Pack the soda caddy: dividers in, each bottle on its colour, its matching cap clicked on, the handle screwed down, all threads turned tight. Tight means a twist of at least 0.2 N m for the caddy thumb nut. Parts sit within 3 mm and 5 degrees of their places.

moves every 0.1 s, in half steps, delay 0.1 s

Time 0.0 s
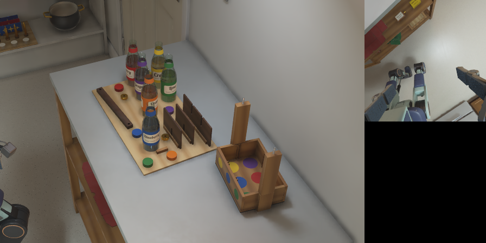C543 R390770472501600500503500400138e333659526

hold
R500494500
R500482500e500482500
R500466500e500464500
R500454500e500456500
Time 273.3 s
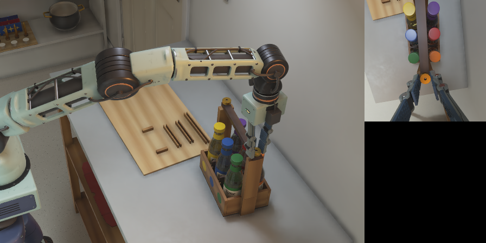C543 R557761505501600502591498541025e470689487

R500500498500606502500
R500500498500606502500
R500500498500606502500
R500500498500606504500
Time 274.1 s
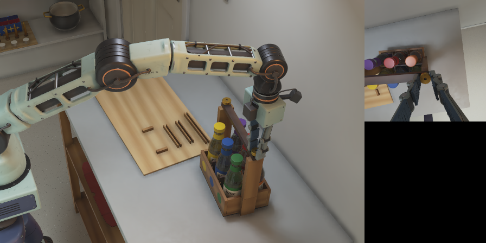C543 R557761505501600501539501408025e469687493

R498500498502606502500
R498500500502606502500
R498500500502606502500
R498500500502606502500
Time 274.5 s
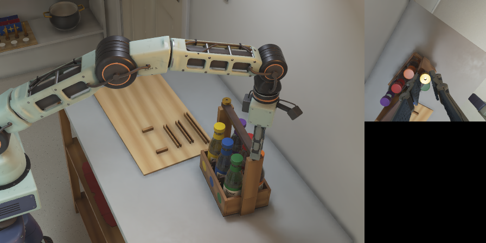C543 R557761505501600501462502408025e469687496

R498500500502604502500
R498500500500604502500
R498500500500606502500
R498500500500606502500
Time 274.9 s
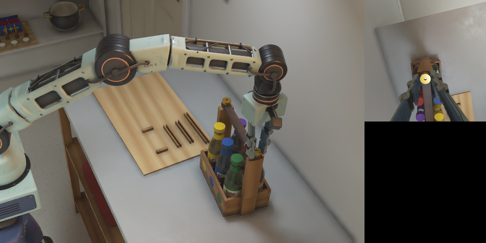C543 R557761505501600502408502462025e469687498

R500500500500606502500
R500500500500608502500e502504504
R500500500500608502500
R500500498500600502500
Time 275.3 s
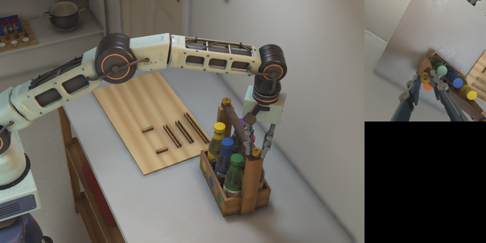C543 R557761505501600501407500538026e469688500

R500500500500566500500
hold
hold
hold
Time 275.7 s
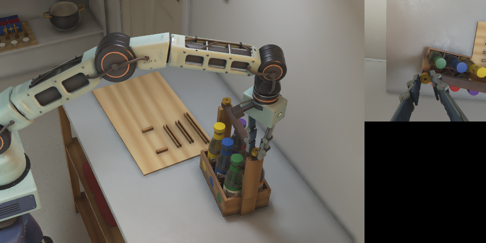C543 R557761505501600502428499569025e469688501

R500500500500502500514
hold
hold
R500500500
hold
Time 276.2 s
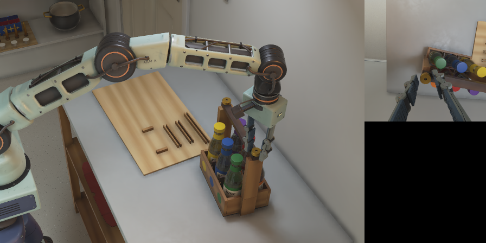C543 R557761505501600502428499570040e469688501

hold
R500490500
R498472500500498500500
R484462498
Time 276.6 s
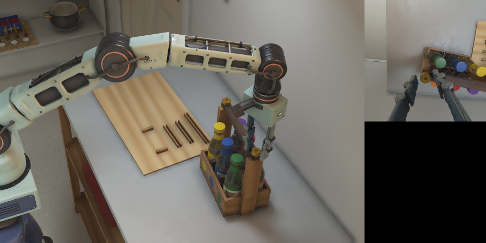C543 R557760505501600502428499570039e469688501

R464464496
R444464495
R426458495
R420454492
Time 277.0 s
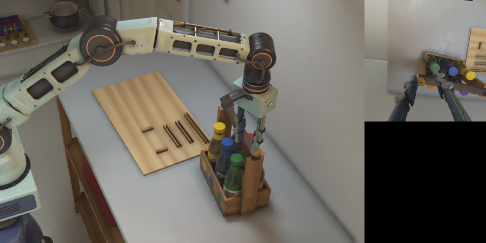C543 R548752505501600502428500569039e462677502

R420454492500500502500
R432462494
R450474496
R470484496
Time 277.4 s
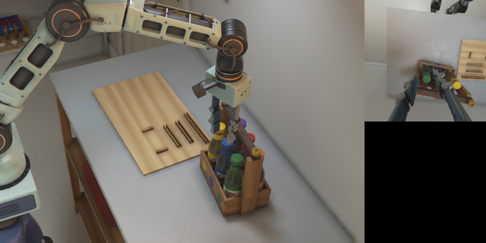C543 R532743503501600502428500569039e446662502

hold
R498498500
hold
hold
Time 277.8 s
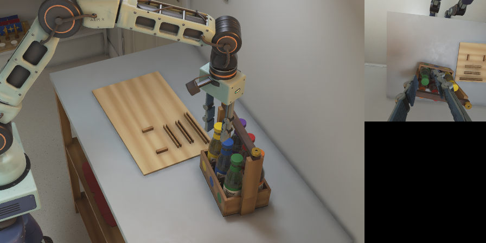C543 R530741503501600502428499569039e442659502

hold
hold
hold
hold
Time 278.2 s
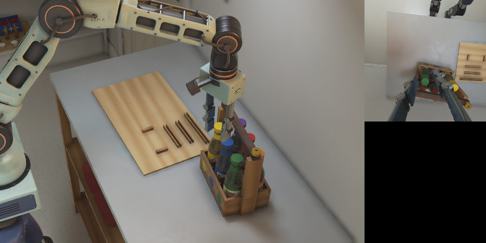C543 R530741503500600502428499569039e442659502

hold
hold
hold
hold
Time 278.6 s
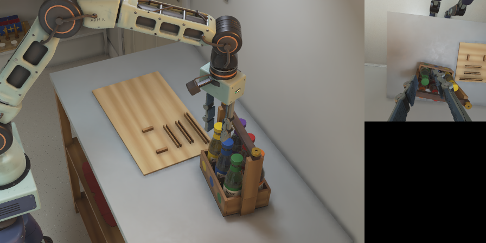C543 R530741503500600502428499569039e442659502

done
